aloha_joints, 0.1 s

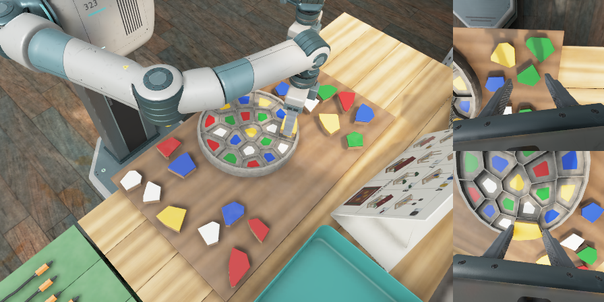R joints 90 -12 -88 60 -91 92 -132, 625 192 91, 0 0 -100, -41 91 0, 67. L joints 87 72 -87 122 89 -91 60, 477 405 73, 0 0 -100, -18 98 0, 76. Torso joints 673. Base. Camera 917 -364 879, -38 38 -84, 71 70 0
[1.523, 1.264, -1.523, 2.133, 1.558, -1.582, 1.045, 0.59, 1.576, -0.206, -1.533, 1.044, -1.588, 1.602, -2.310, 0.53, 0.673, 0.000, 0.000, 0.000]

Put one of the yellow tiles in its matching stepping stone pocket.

[1.519, 1.264, -1.525, 2.134, 1.553, -1.577, 1.046, 0.59, 1.574, -0.208, -1.534, 1.040, -1.589, 1.601, -2.312, 0.45, 0.673, 0.000, 0.000, 0.000]
